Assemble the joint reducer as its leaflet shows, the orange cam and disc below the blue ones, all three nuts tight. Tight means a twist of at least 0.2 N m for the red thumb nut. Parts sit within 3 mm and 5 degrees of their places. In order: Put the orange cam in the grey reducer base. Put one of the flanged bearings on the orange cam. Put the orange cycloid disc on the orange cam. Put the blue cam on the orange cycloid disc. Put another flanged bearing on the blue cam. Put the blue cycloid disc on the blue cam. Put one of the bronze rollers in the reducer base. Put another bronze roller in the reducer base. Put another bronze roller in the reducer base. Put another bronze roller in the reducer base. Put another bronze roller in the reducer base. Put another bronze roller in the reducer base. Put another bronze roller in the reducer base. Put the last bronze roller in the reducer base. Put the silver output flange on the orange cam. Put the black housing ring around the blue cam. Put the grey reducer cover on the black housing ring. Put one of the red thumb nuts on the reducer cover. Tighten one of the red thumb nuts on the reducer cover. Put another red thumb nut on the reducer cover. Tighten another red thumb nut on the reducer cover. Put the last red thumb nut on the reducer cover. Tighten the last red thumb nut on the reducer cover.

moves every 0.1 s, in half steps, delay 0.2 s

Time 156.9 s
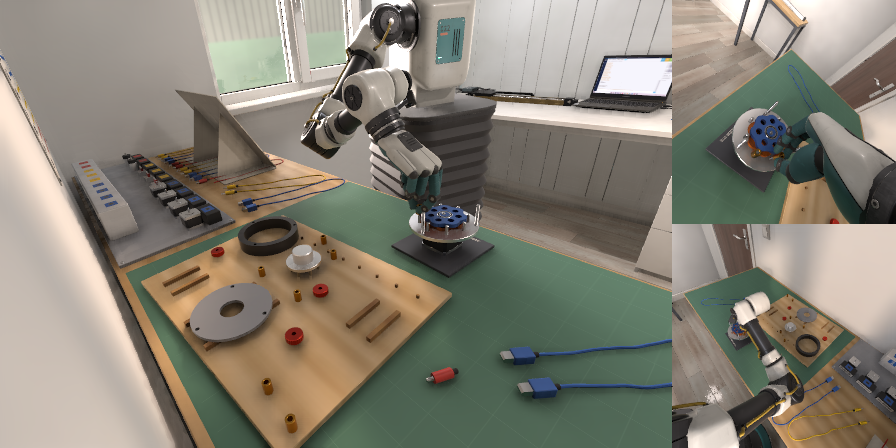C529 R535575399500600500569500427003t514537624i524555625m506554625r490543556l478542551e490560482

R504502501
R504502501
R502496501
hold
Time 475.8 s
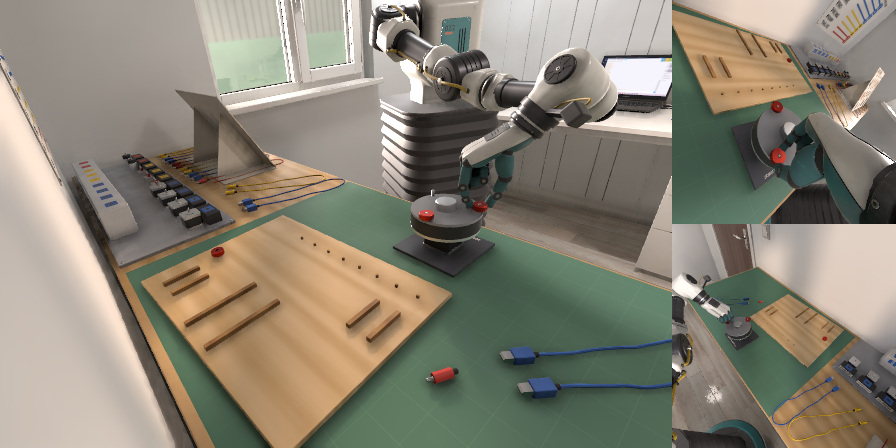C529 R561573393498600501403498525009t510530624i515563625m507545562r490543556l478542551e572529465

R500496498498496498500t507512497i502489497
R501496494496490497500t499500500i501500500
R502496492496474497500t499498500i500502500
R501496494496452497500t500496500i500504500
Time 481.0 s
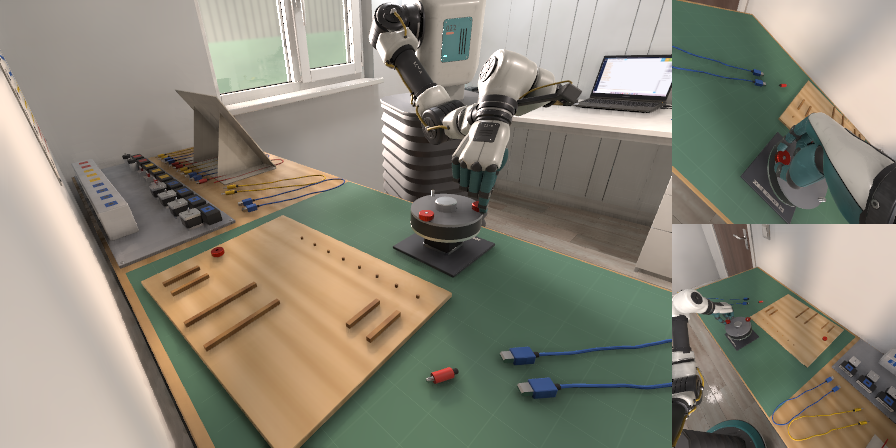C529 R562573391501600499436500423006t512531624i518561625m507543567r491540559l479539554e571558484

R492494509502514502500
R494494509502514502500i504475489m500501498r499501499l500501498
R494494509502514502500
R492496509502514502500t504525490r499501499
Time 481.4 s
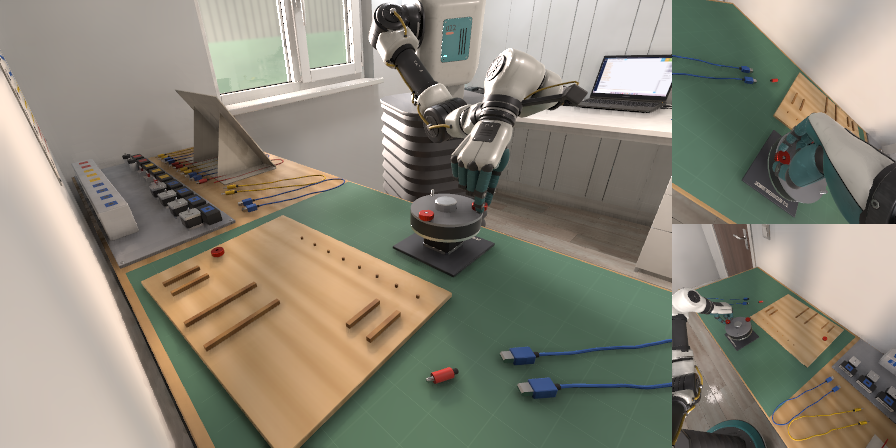C529 R562573391501600499429500429007t515530624i516562625m507543565r491541557l479540552e571557483

R496496509500514500500t495512495i504480491m500501499r500501499
R500494508500514500500t494507498r500502499l500501500
R500496508502512500500t494508497
R500496508502512502500t494509496i504480490
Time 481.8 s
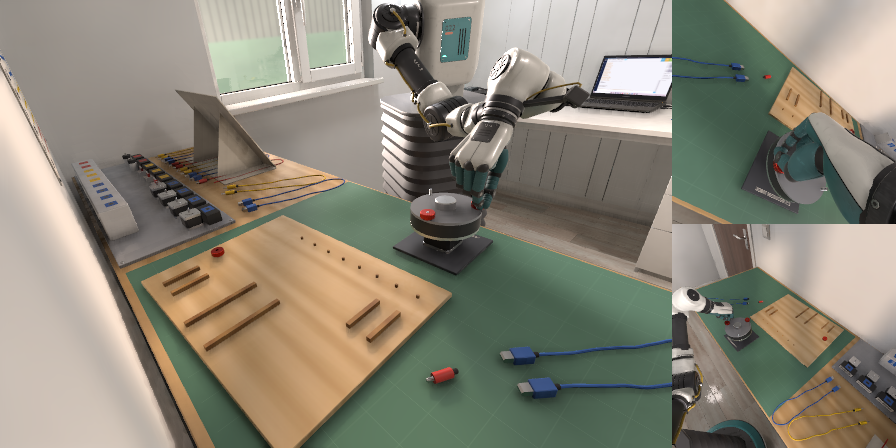C529 R561573391501600499423500436000t524549618i517552623m507545563r490542556l478541551e571555482

R500496508500512502500t494510496i504479490
R500498508500516500500t491490506i499507502m499498512r500497510l501497509
Rt491491506
R500498508502506500500t491492505
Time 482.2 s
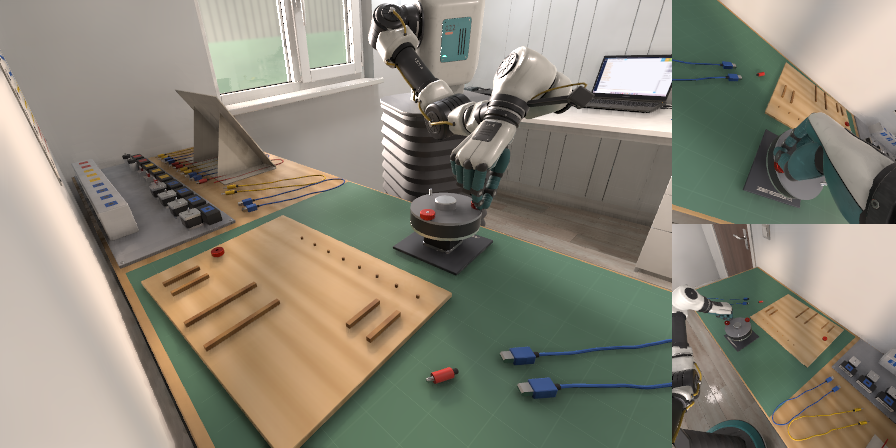C529 R561573391500600499417500444000t524549619i517553624m507544565r490542558l478541553e572554481

Rt491494504m500501503
Rt492497501i501493498m500501500l500500499
R502496502500500500500t493507496i503482494m500500497r500500497l500500498
Rt495517490i505473488l501500497
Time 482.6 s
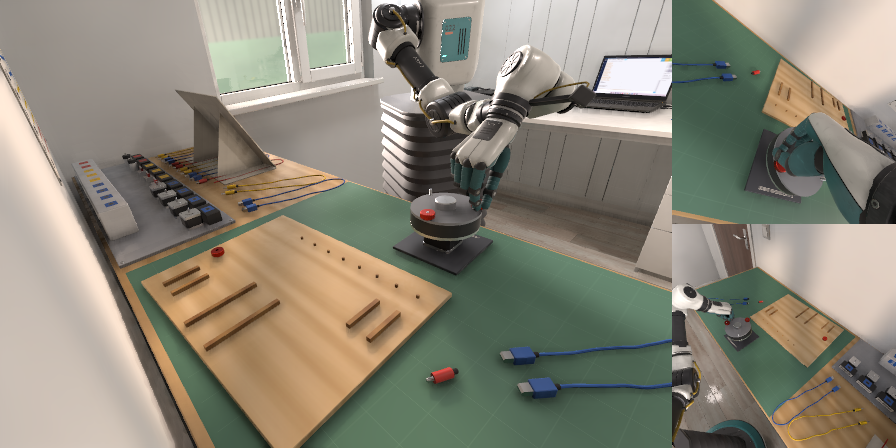C529 R561573391500600499416500446000t524549622i516559625m506543574r490540566l479539560e572553480

Rt496518490m500500497r500500497
Rt496517491m500500497r500500497l501501497
Rm500500497r500500497
R501498504t496514492i504479489l500500498
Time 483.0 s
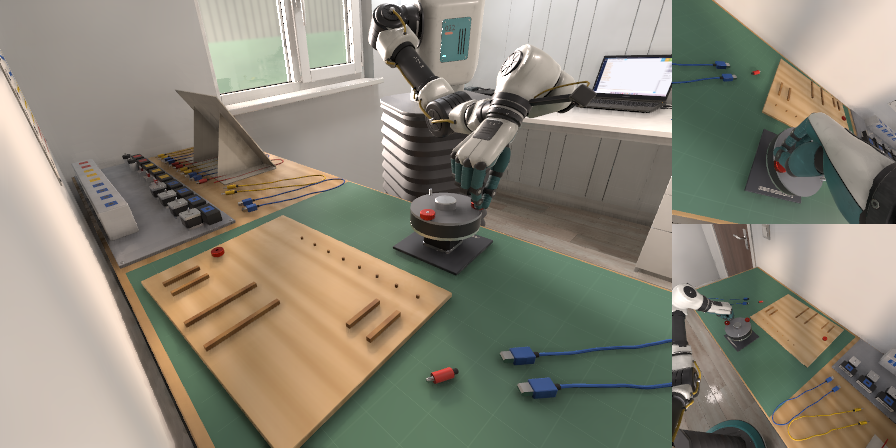C529 R561573391501600499416500446000t523551620i516555624m506544570r490540562l479539556e572553480

R500500508502500502500t494502497i502490495m500500501r500500501l501500501
R500502510t493483502i499507500m500500502l500499504
Rt492472503i498517502r500500502
Rt492472504m500500502r500500502l500500503
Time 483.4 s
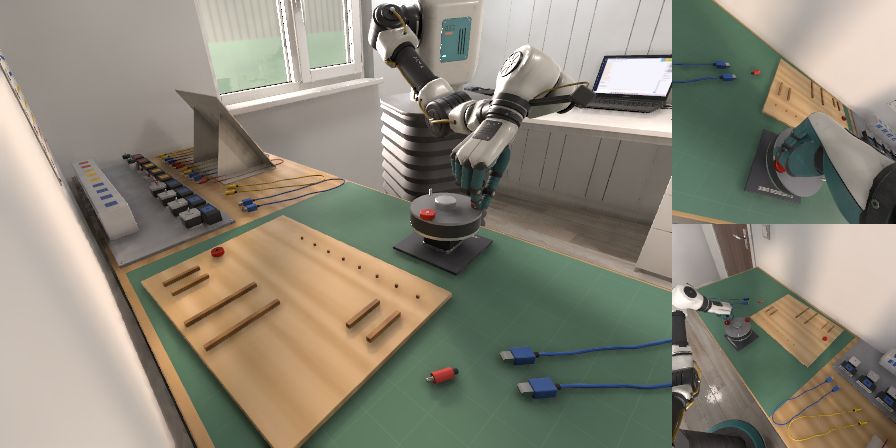C529 R561573391500600499416499446000t524549619i516556624m506544570r490540562l479539556e572553480

Rt489471505i498511502m500500502r500500502l500500502
Rt488475504m500500502r500500502
Rt488483502m500500502r500500502
Rt498499501m500500502r500500502
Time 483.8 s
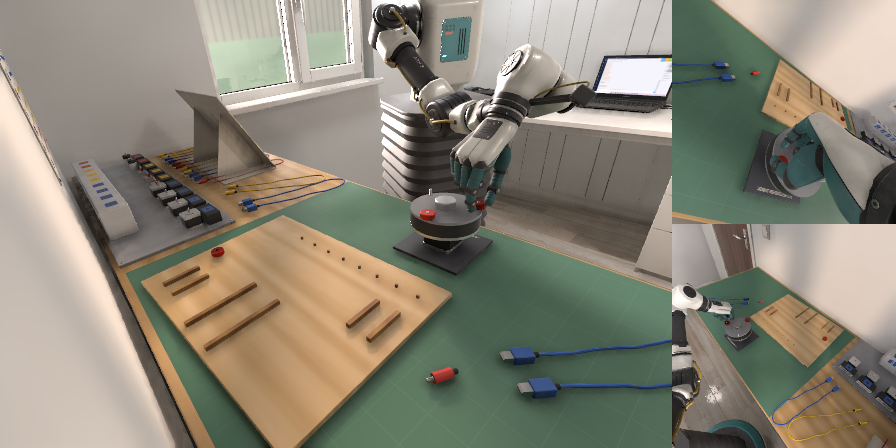C529 R561573392500600500416500446020t518523623i514571626m506544572r490540564l479539559e572554481

R502498500t503507500
Rt504509500
Rt503506500
Rt501503500
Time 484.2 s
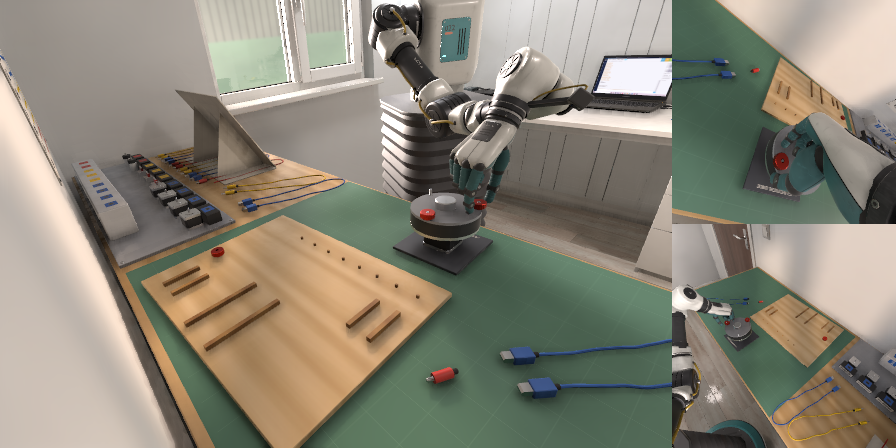C529 R561573392500600500416499446023t514520624i514572626m506543574r490540566l479539560e572554481

Ri501499499
Ri501498499
Rt500501500i500499500
Ri499501501
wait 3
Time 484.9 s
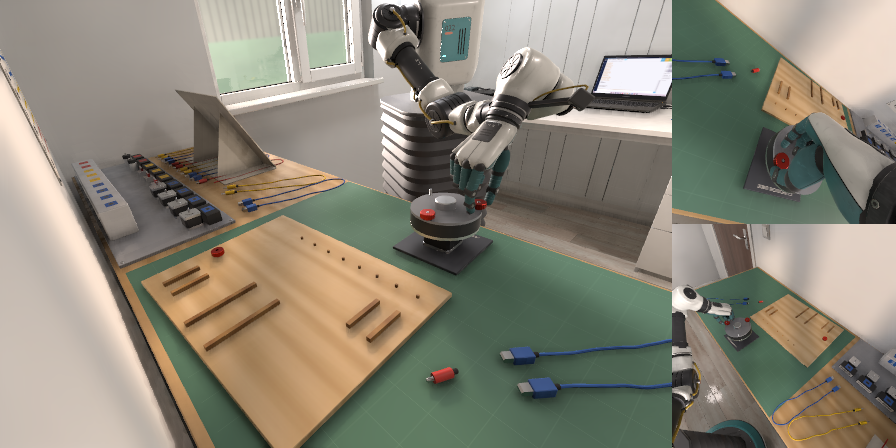C529 R561573392500600500416499446020t515523625i514572627m506543574r490540566l479539560e572554481

Ri500499499
hold
hold
Ri500501500
hold
Rt500501500
hold
hold
hold
Rt500501500
hold
Rt500502499
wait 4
Rt500501500
hold
hold
R502494511
R503494517
hold
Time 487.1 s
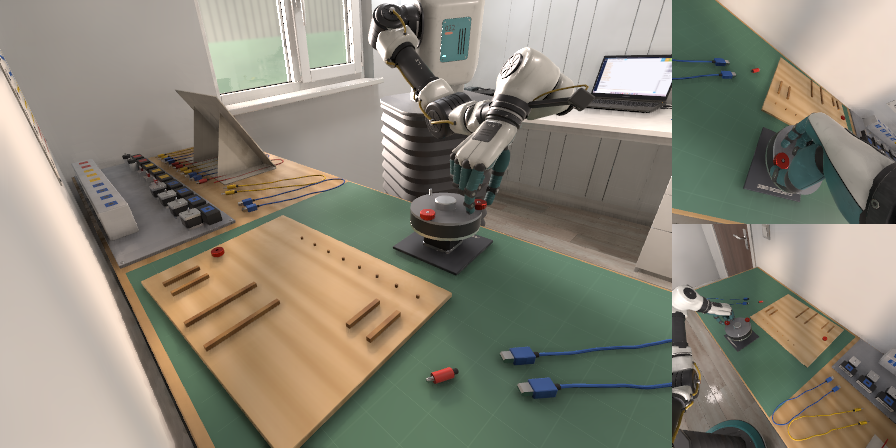C529 R561573393500600499416499446019t515524624i515572626m506544574r490540566l479539560e572554481

R505498507
Rt500500501
Rt500499500
hold
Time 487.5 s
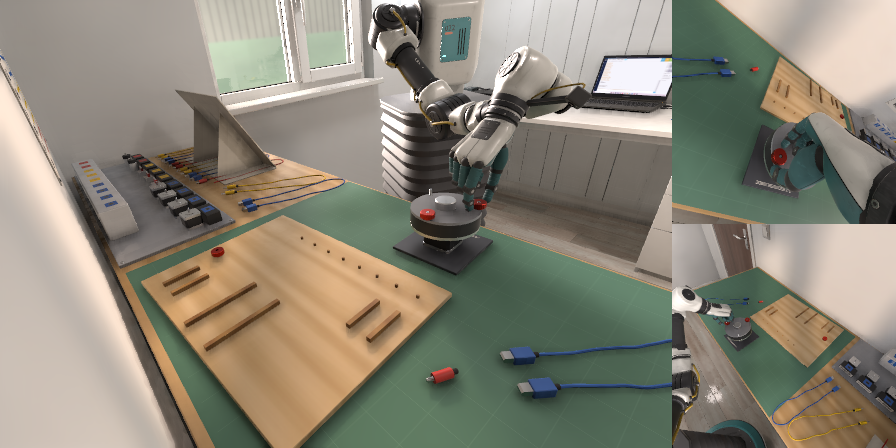C529 R561573394500600500416500446019t515524625i515572626m506544574r490540566l479539560e573555482

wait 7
R500496502500502500500t500504500i500495500
R500496502502508500500
R502496502502518500500i500495500
R502496502500530500500t500503500i500495500
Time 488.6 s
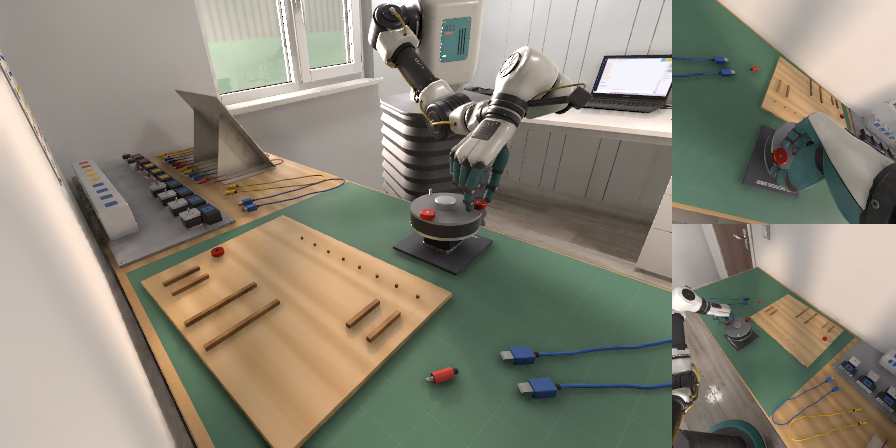C529 R561573394500600500415500447017t515525624i515570626m506543574r490540566l479539560e573554481

R502496502498546500500t500503500i500495500
R502496502500558500500t500499500i500498500
R502496502500564500500t501507498i501491497m500500499r500500499l500500499
R502496502500564500500t502516495i503483494m500500497r500500497l501500497
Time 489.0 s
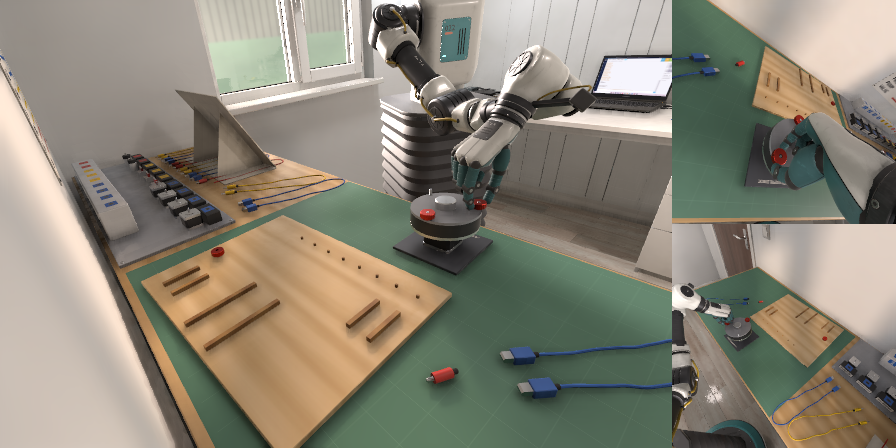C529 R561573394500600500405500470012t515527624i515565626m506543574r490540566l479539560e573548476

R502496502500564500500t502521493i504477491
R502494502500562500500m500500497r500500497
R501494504500540500500t505520494i503478492m500500497r500500497l501500497
R501496504500492500500t508521494m500500497
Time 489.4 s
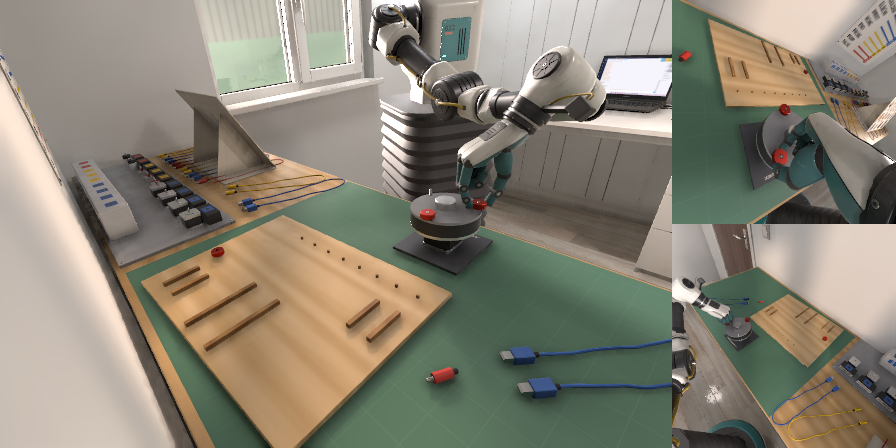C529 R561574394500600500402500520009t510529623i516563625m506544571r490540563l479539557e572534468

R503496505t510521493m500500497r500500497
Rt511522493m500500497r500500497l500500498
R503496505500500500500
Rm500500497r500501498l500501498
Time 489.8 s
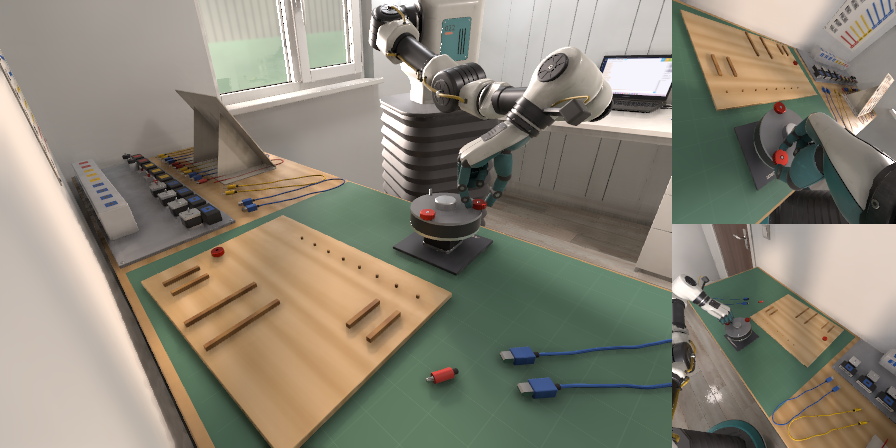C529 R561573394500600500401500517010t511529624i515562625m506544568r491540560l479539554e572536468

Rt508518495i503483494
R505496505500494500500t503507498i501493498m500500499r499500500l501500500
R505494505500486500500t500499500i500501500m500500502r500499501l500499501
R505494505498468500500t499497500i499503500
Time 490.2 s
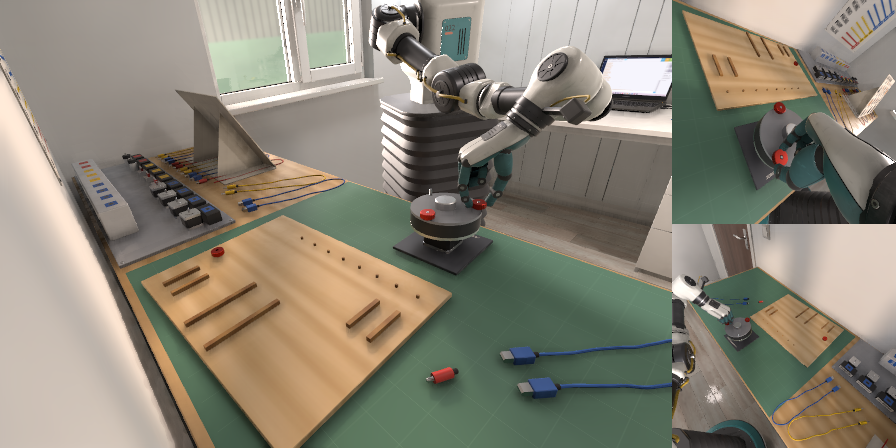C529 R561573394500600500401500514010t512528624i516564625m507544565r490540558l479540553e572536469

R505496505498444500500t500495500i500504500
R503498505500420500500t500496500
R502496502500402500500t500498500
R500496502500392500500
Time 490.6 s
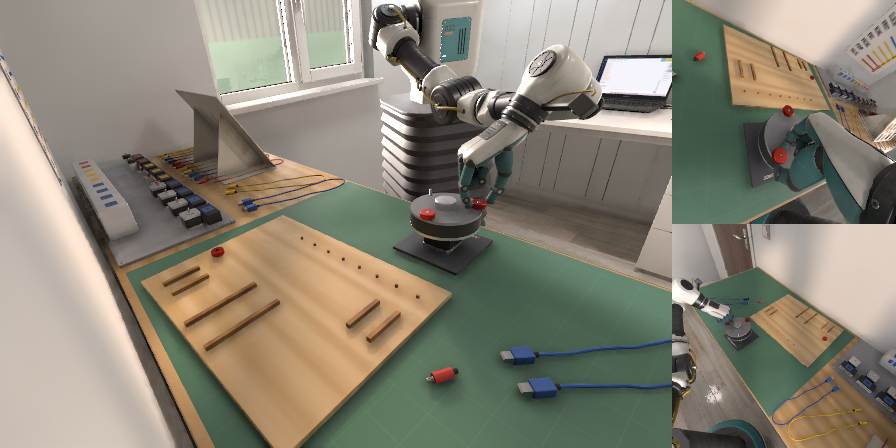C529 R561573394501600500402501479017t511524624i515568626m507544567r491539559l479539553e573547476

R500498502498390502500
R499496504498420502500i499499500
Rt502500501i500501500m500500503r500500502l500500503
R502496502500492500500t503500501i500501500m500500505
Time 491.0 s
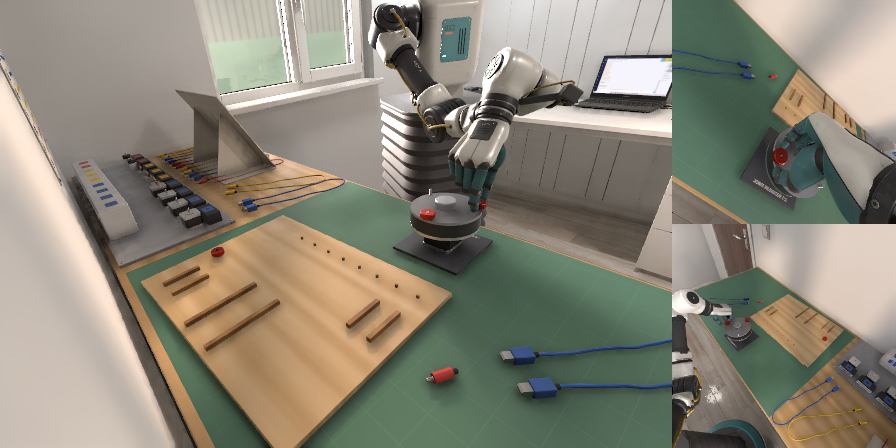C529 R561573395500600500441500419017t511524624i515568626m507544567r491539559l479539554e571560486

Ri500501500m500500505r499501504
Rm500499503r499501504l500500502
R502496502m500500502
Rt501500500m500500502r500500502l501500502
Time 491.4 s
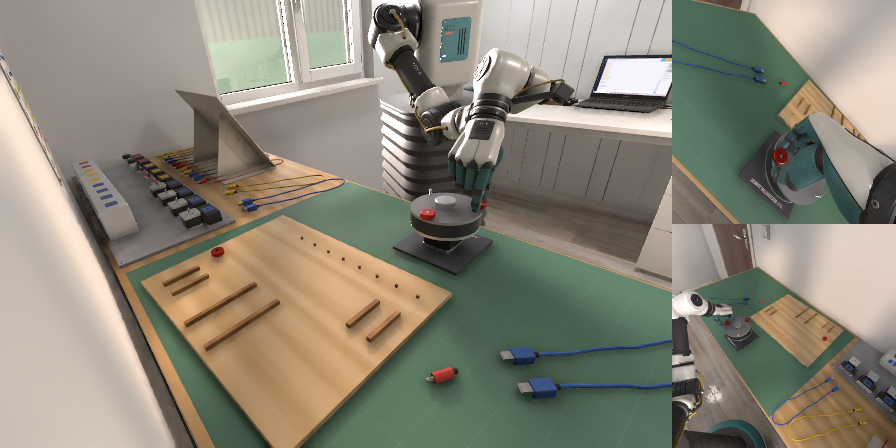C529 R561573394500600500442500418018t514524625i515569626m507543572r490540563l478539557e570560486

Rr500500502
Rl501500502
Rl500500501
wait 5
Rt500506500i500494500
R500498502
Rt500506500i500494500
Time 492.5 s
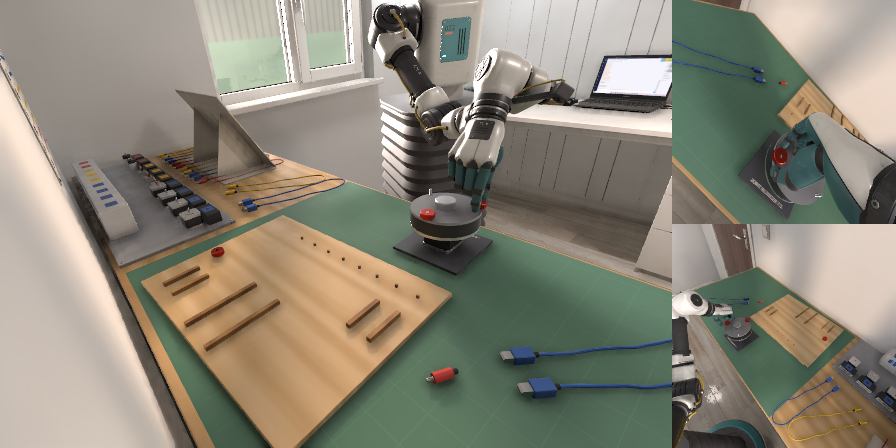C529 R561573394500600500442500419014t515526625i515567626m507543574r490540566l479539559e570560486

R502498502500502502500t500505500i500499500
R502496502500512502500t501510497i502488497m500500499r500500499
R502496502500524500500t502520493i504478492m500500497r500500497l501501498
R502498502500532500500t503528488i505470487
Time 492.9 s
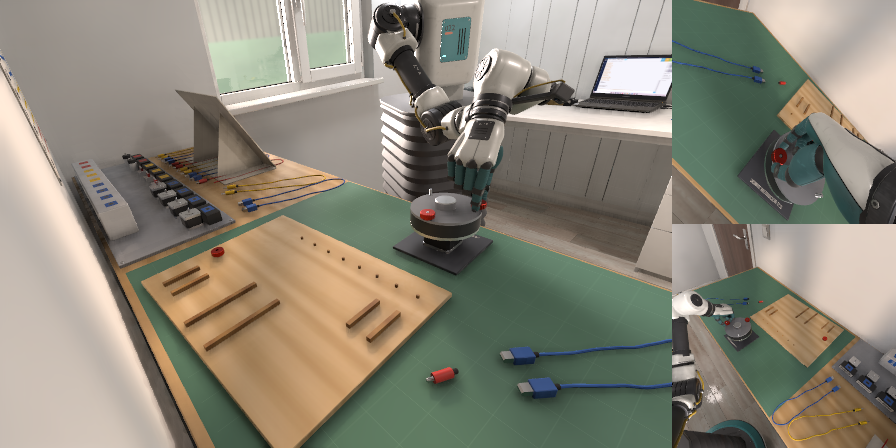C529 R561573394500600500437500422010t515530625i516565626m507543573r490540565l479539559e571560486

R502496502500534500500t503527489m500500497r500500497l501500497
R502496502500534500500t504528489m500500497r500500497l501500497
R502496502500532500500i504472488m500500497
R502496502500532500500t507528489m500500497r500500497l500500498
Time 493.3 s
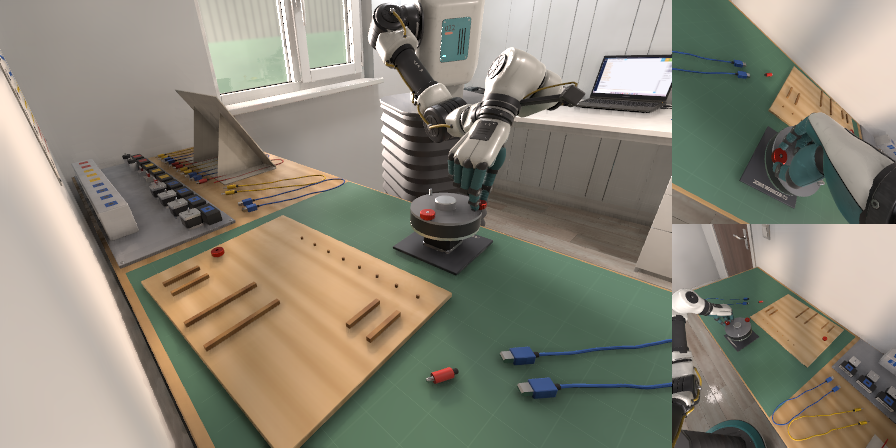C529 R561573394500600500423500437008t512530624i517563625m507543570r490540562l479539556e572557483

R501496504500534500500m500500497r500501497l500500498
R501496504500534500500
R501496504500532502500t511528489i505473489m500500497r500501497l500501498
R501496506500522502500
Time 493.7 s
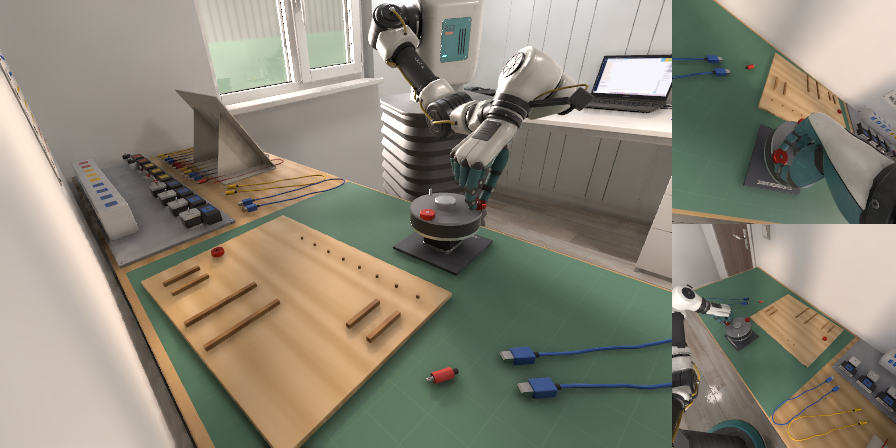C529 R561573394500600500410500456008t509530624i515563625m507544566r490541559l479539553e573553480

hold
R504494499t512528489m500501498r500501499l500501499
hold
hold
